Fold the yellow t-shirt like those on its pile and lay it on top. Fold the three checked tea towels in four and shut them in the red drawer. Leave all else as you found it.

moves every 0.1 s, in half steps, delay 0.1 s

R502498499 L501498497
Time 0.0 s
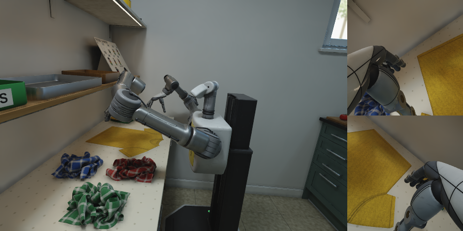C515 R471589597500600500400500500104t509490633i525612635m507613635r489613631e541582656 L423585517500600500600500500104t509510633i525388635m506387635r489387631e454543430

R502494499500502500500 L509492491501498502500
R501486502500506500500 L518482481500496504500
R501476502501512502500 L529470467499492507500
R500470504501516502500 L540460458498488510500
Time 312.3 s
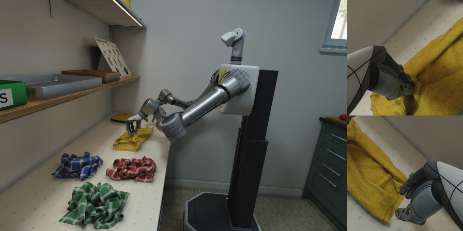C515 R458610605497600499401497486028t515528634i525573635m507573635r489573632e553589658 L439615541497600501597503475000t517458635i526446636m509445637r489449631e503570453

L493498499t506457477
Lt506457477
L502498499t506457477
Lt506457477
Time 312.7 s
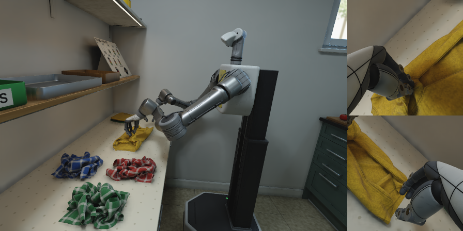C515 R458610605497600499401497486028t515528634i525573635m507573635r489573632e553589658 L437615541497600501597503475000t517458635i526446636m509445637r489449631e502570453

Lt506457477
Lt506457477
L499500498t506457477
L495502498t506457477
L489506496t506457477
L487510495t506457477
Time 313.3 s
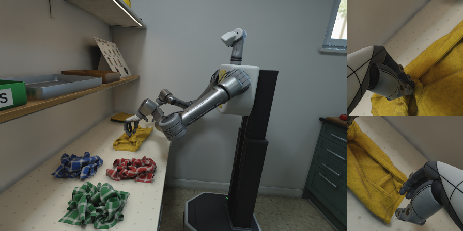C515 R458610605497600499401497486028t515528634i525573635m507573635r489573632e553589658 L437616541497600501597503475000t517458635i526446636m509445637r489449631e502570454

L489512494t506457477
L489516496t506457477e498498505
L492518497t506457477
L495516498t506457477
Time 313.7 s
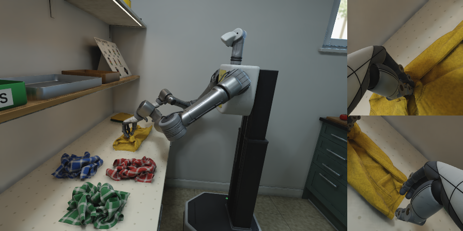C515 R458610605497600499401497486028t515528634i525573635m507573635r489573632e553589658 L434619540497600501597503475000t517458635i526446636m509445637r489449631e502570454

L497514497t506457477
L499510498t506457477
Lt506457477
L501502497t506457477
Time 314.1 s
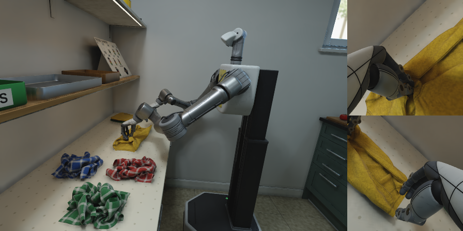C515 R458610605497600499401497486028t515528634i525573635m507573635r489573632e553589658 L432622540497600501597503475000t517458635i526446636m509445637r489449631e503571455

Lt506457477
Lt506457477
Lt506457477
Lt506459479i493522489m496513493r500499500
Lt502476489i497509496m497503496r500491501
Lt499501497i500490499m500489498r500486501
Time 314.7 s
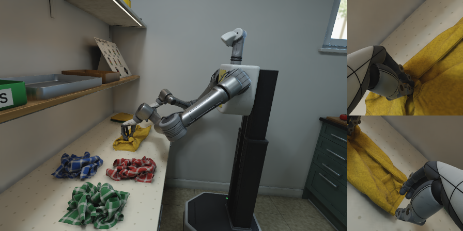C515 R458610605497600499401497486028t515528634i525573635m507573635r489573632e553589658 L432623540497600501597503475000t517458635i526446636m507446637r489449631e503571455

Lt498515499i499482501m501483501r500483500
Lt497518500i499481499m501484500
Lt497518500m500488500r500490500
Lt498512500i499496499m501495500
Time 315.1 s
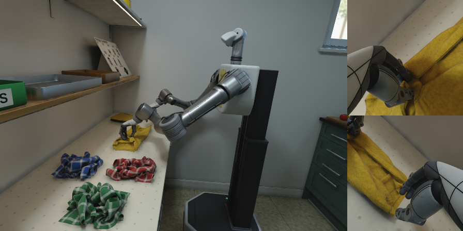C515 R458610605497600499401497486028t515528634i525573635m507573635r489573632e553589658 L432623540497600501597503475021t516468634i525429636m506431636r489431631e503571455

Li500501500
Lt499503500i500499500m500499500
Lt501491500i500501500m500501500r500504500
Lt502483498i499505499m500503499
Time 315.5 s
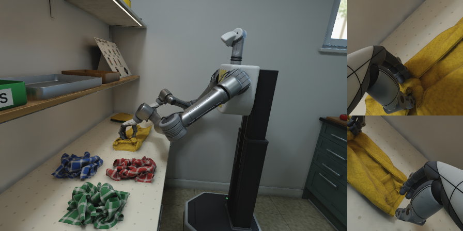C515 R458610605497600499401497486028t515528634i525573635m507573635r489573632e553589658 L432623540497600501597503475036t514478634i525426635m507426635r488426632e503571455

Lt502476495i499510498m500506498
Lt502480494i499510497m500506498r500502500
Lt500492498i500505499r500503500
L502494499t498503502i500499501m500501501
